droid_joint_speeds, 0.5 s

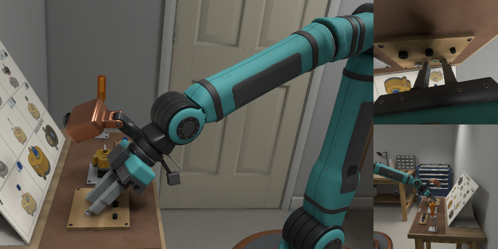R joints -15 -7 121 -6 23 8, 688 155 26, 67 14 -73, -20 98 0, 27. Camera 691 760 433, -24 -90 -36, -97 22 11

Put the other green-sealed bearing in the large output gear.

[0.01, -0.02, -0.03, 0.01, 0.05, 0.00, 1.00]
